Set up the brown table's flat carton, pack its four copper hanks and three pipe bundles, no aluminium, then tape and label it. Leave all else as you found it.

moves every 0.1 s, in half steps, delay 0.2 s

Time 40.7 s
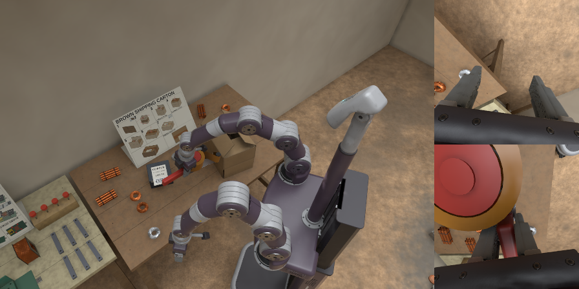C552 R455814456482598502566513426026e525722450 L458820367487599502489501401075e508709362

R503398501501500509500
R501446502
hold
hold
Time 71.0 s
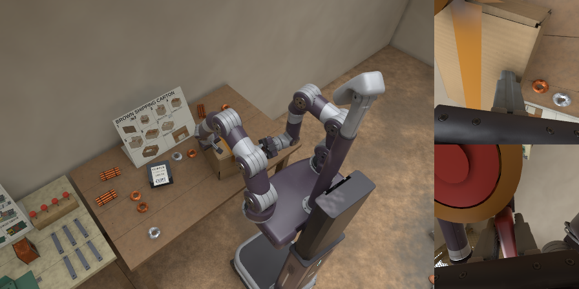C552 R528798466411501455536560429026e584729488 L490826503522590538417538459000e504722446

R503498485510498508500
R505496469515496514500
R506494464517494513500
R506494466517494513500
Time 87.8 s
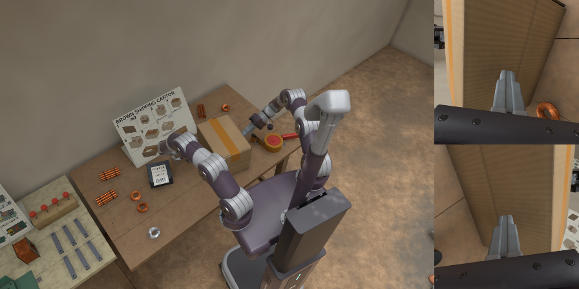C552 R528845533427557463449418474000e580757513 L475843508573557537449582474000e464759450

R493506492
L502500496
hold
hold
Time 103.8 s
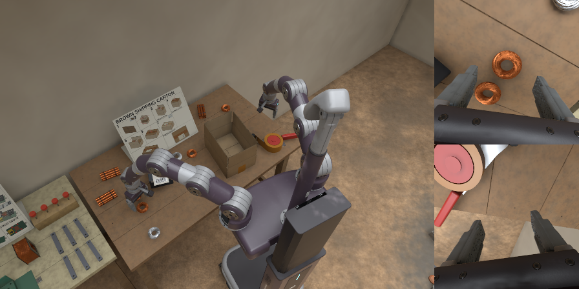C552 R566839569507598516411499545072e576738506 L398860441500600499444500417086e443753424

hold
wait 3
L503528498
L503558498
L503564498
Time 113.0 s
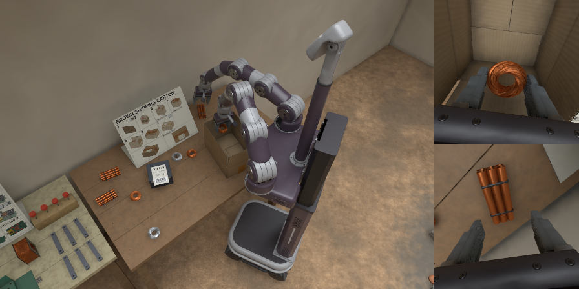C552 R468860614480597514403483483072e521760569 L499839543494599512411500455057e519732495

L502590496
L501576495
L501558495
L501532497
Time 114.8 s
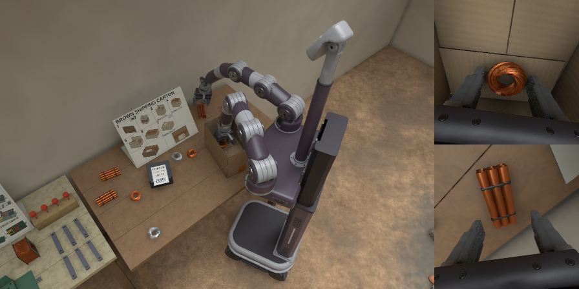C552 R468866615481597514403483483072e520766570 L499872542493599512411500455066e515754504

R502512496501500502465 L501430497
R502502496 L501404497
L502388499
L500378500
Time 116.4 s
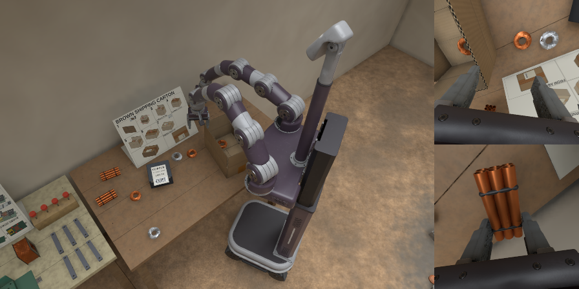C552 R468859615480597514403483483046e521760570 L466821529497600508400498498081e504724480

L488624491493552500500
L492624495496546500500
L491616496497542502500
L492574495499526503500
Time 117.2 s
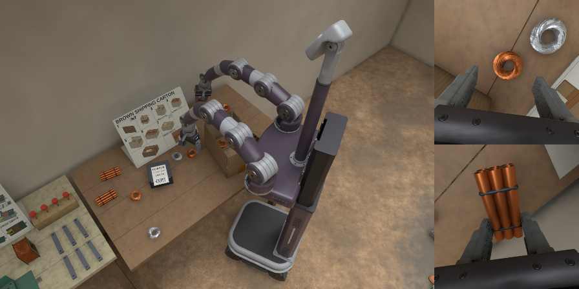C552 R468860616480597514403483483046e521760570 L456860526501600500417501556085e490753490

R517462467500496496500 L499530498
R532430437498494492500 L499556498
R541414420498492489500 L500562496
R545414418498490489500 L500550496
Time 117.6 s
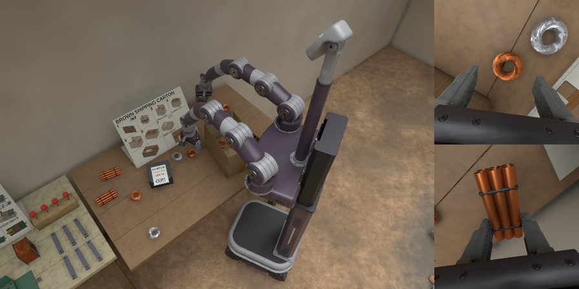C552 R470857613481597514403483482045e522756568 L456863526500600500417500556085e489756490

R545416418498492489500 L501530497
R543418419496492489500 L502514499501500502465
R544416421496492489500
R545418418497494488500
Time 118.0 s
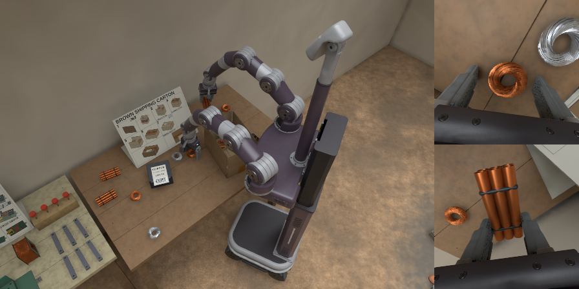C552 R478839597486598513403489476045e527734558 L456874526501600500417501556085e488765492

R547424414497494488500
R548432409497492488500
R553452401497492488500
R556474395497492488500 L501494497
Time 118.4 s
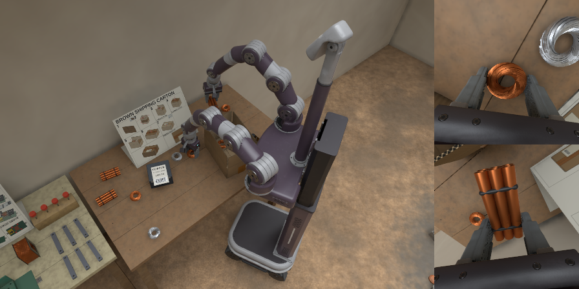C552 R486824582492599512404496472045e536718546 L456875526500600500417500556058e488765492

R557492392496490489500 L502468499
R556502390497488490500 L500440500
R556510390498488492500 L500428500
R555516393497488495500 L501432497
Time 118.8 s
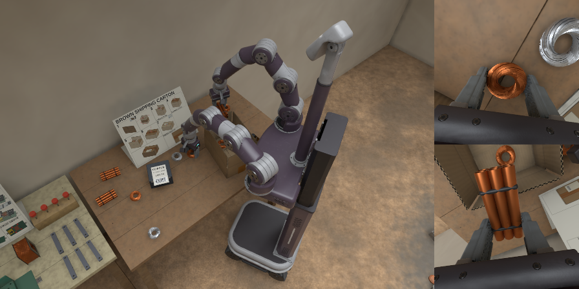C552 R498816559500599510406504465045e545709534 L456872526500600500417500556059e488763492

R555522393497490495500 L502454499
R552530400496492498500
R535560438
R519592482497498499500e425544495
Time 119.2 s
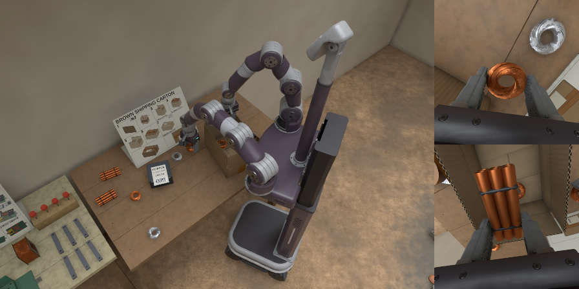C552 R509819536503599510410507457045e550707524 L456859526500600500417500556059e490753490

R511608503e406562506
R510610506500500500500
R514606504
R517598502
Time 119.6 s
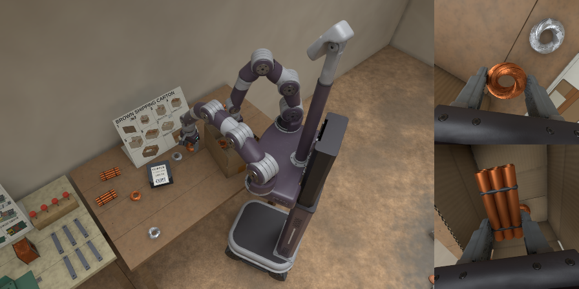C552 R514834529503599510411507455045e538714521 L456859526500600500417500556059e490753490

R518592503
R515584505
R511570503
R506552499
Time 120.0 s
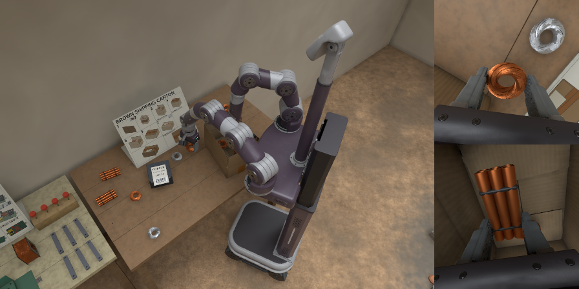C552 R516857530504599509411507455045e529733523 L456859526500600500417500556059e490753490

R503528498
hold
R504502500
hold
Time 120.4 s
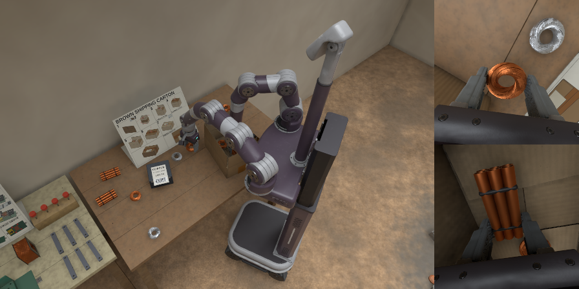C552 R518871530503600509411507455045e529745523 L456860526500600500417500556059e490753490

hold
R502498499500500500500
hold
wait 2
R502498499500500500510
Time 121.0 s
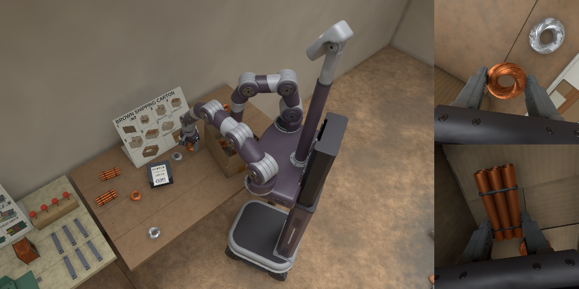C552 R518871530503600508411506456045e529745523 L456860526500600500417500556059e490753490

R502498499500500500509
hold
hold
R502498499
R502474499502500499500
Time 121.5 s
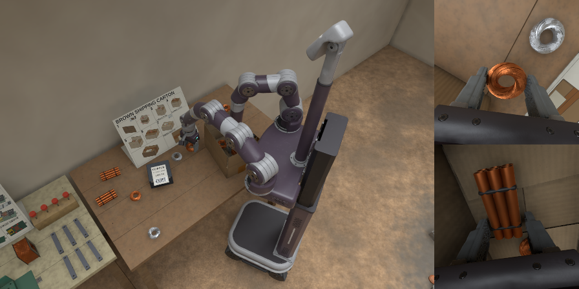C552 R518871530503600508411506456054e529745524 L456859526500600500417500556059e490753490

R501444497
R494414494
R488396491
R488388491
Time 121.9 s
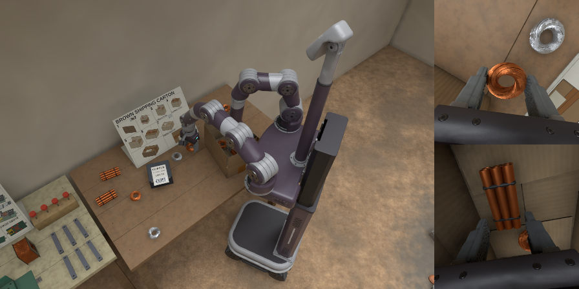C552 R517863530503600509411507456054e530739523 L456860526500600500417500556059e490753490

R490382492 L501494497
R492382491 L509456499501484502500
R493382492 L518406503502462503500
R494410529496504498500 L523376503504448502500
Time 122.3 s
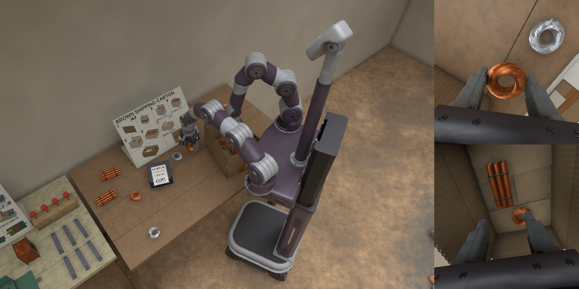C552 R514839529502600510411506456054e535717522 L456859526500600500416500554059e490753490

R490446578492510498500 L523372500504444502500
R483472610490512499500 L524382505505440501500
R481482618489510502506 L529394511505436501500
R484492619492504502500 L555414519507434500500
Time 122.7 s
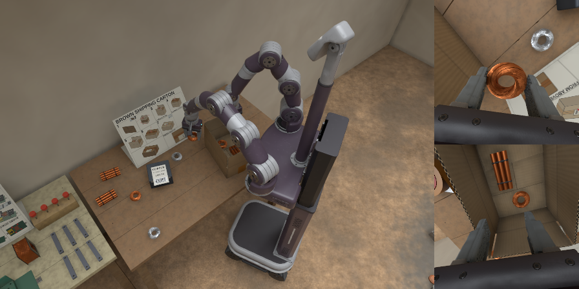C552 R513823536503600506409505458054e548707525 L460837526497600503403496524059e497735485

R487504617498498504506 L584436529509436499500
R491526612499492503500 L607462539511438498500
R493546606501488502506 L615482546511442496500
R495564603504486502500 L616502548511466496500
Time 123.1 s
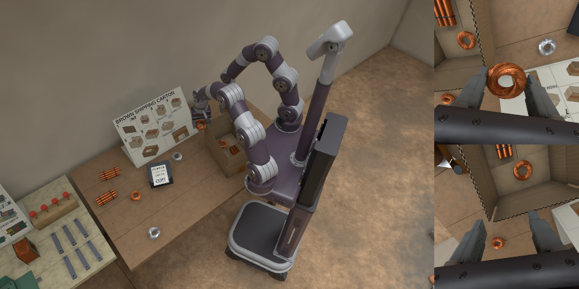C552 R509822561502600499408501461066e546710539 L471819530493600507403495477059e508722480

R498574596504484502506 L612516545507494496500
R501576592504484502500 L579548528502506496500
R499576593504486502505 L535582507
R497576594504484500500 L508604498502502499500
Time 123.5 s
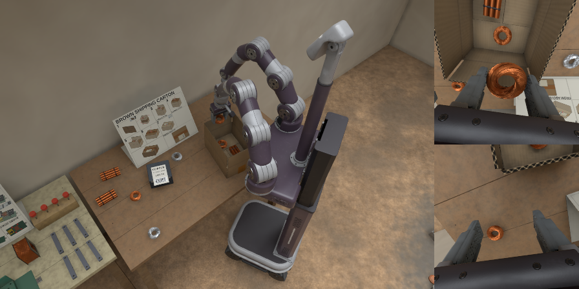C552 R508837585501600498413500451078e539721555 L497820542493599512411499454059e520720484

R496574595504482500500 L500606496
R497574594504482502500 L501602495
R500572591504482502500 L504598495
R501548560504486502500 L504590495
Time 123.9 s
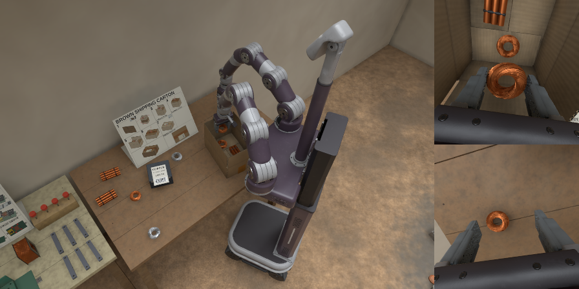C552 R507854606501600498420500440083e535738571 L499842543494599512411500455059e519730493

R503518524 L501582495
R501500502 L500568493
L501554495
L501532497
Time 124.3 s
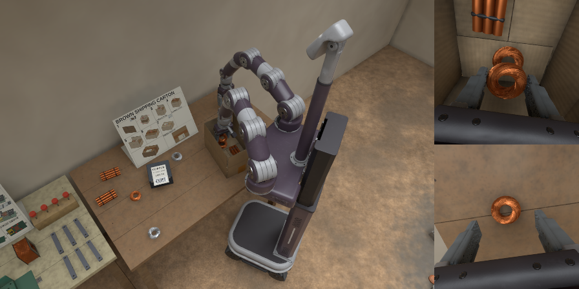C552 R507862616500600499425499434083e535751579 L499861543494599512411500455059e516744500

hold
hold
hold
R500528500 L501498497500500500510
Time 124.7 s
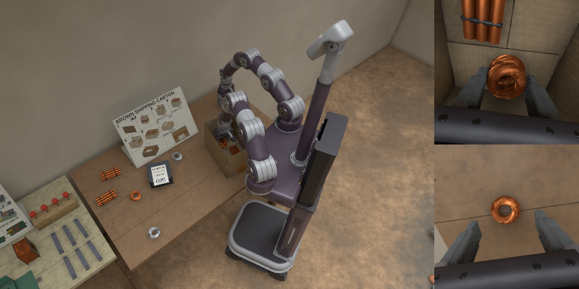C552 R507862616500600500425500434083e535751579 L499867543494599513411500455059e515750502

R499558503 L501498497500500500509
R499564503
R500552500 L502494499
R502530499 L501468497
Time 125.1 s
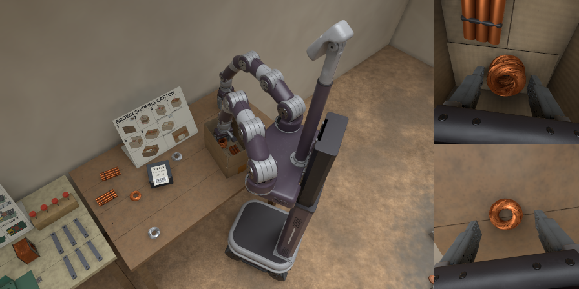C552 R507871617500600499425500434083e534757580 L499867543494599513411500455068e515750502

R502510496503500501467 L501438497
R502500496 L501412497
R501498497500500500500 L502398499
L500390500
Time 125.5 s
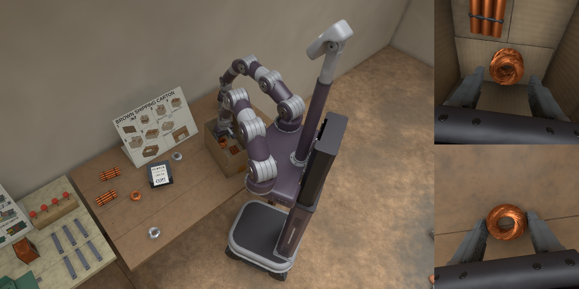C552 R507877617500600500425500434054e533763581 L499858543494599513411500455068e516745500

L500388500
R501498497500500500493 L500384500
R501494497500500500504 L497388490
R501470497 L479418452497492499500
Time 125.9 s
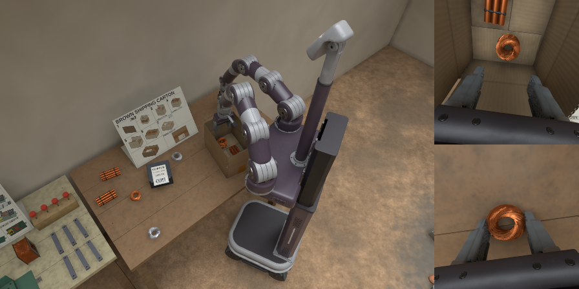C552 R507877617500600500425500434054e533763581 L499838543493599513411500455068e519730492

R501440497 L458450409499482498500
R500424496 L448474384500478500500
R501428495 L447484378498476501500
R502454496 L445492379497472499500
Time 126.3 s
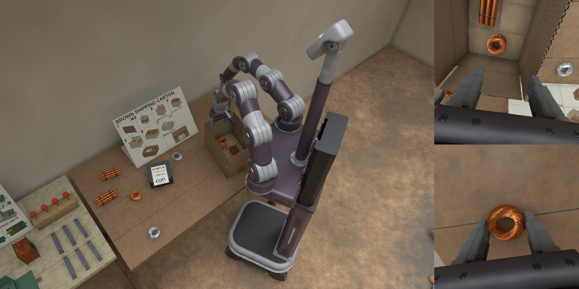C552 R507871617500600500425500434054e533758580 L495821534493599513414501450068e520717479

L446500381497470499500
L445504384498468501500
L447506383498466501500
L447506378497464502500
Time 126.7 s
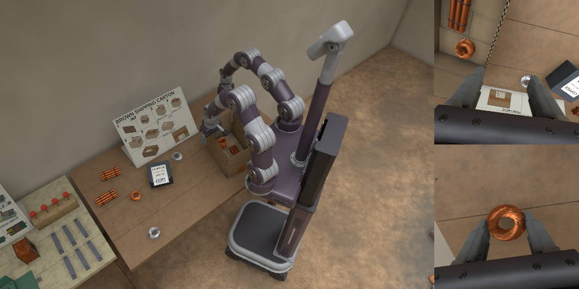C552 R507862617500600500425500434054e535751579 L482819505491599511427501432068e517711465

L447506378497462502500
L447508378497460499500
L445510379497458499500e467500459
L446510381497458502500e467502459
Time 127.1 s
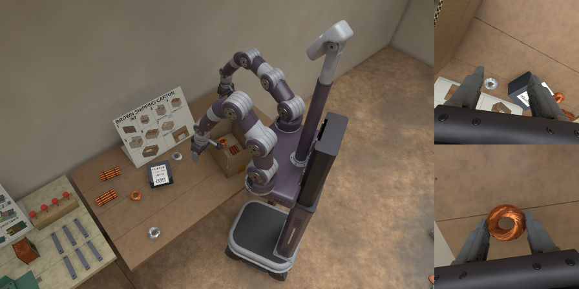C552 R507862617500600500425500434054e535751579 L471821480488599509447501415068e513709454

L451508385497462502500e469506460
L470504425497476502500e480506474
L490500471e493502492
L500498493498498501500e497502499
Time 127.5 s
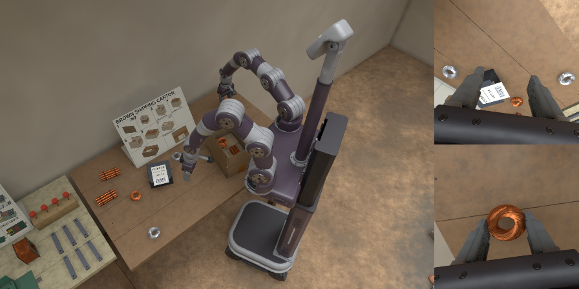C552 R507862617500600500425500434054e535751579 L460823457487599505473501404068e507709445

Le498502501
hold
R500490493
R496464461503504501500 L501500497
